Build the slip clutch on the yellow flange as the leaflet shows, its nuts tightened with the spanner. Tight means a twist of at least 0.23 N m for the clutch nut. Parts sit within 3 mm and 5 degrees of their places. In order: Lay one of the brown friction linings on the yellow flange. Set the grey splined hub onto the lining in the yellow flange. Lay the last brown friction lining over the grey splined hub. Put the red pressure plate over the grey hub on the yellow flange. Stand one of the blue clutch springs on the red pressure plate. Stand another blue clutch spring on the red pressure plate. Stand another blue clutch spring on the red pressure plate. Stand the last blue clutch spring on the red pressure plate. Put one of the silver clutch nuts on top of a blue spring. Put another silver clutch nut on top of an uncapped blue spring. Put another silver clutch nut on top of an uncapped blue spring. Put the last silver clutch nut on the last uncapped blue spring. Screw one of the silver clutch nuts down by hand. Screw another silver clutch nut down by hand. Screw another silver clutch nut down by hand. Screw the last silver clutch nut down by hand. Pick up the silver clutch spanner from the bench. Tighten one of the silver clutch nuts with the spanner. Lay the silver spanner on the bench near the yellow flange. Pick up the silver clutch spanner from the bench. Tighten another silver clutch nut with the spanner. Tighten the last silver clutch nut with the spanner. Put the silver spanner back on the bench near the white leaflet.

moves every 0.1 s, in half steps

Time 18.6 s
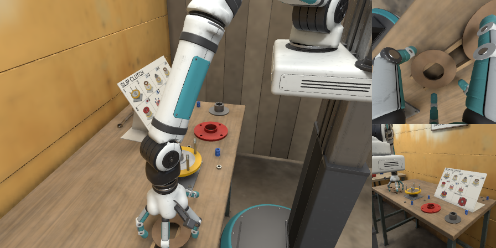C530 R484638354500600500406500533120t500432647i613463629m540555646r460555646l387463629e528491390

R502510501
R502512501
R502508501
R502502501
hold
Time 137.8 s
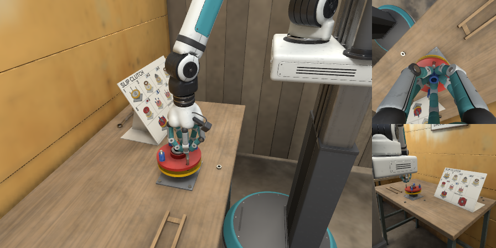C530 R495607401500600501405500532014t500485646i515495647m509512647r491512647l485495646e545461432

R504498502
hold
R504500502
R505504503
R505508503
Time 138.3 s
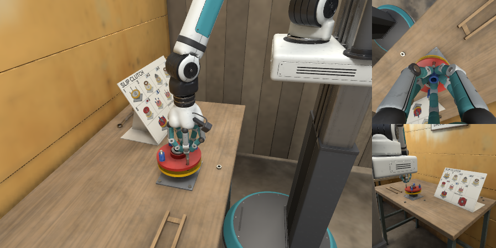C530 R496608401500600500405500532015t500484646i515495647m509512647r491512647l485495647e545461432

R504510502
R502508501
R502508501
R504506502
R504506502
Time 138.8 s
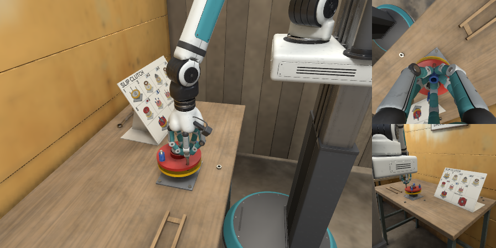C530 R496611401500600500405500532015t500484646i515495647m509512647r491512647l485495647e543463431

R504504502
R502504501r503494497l507501496
R502502501
hold
hold
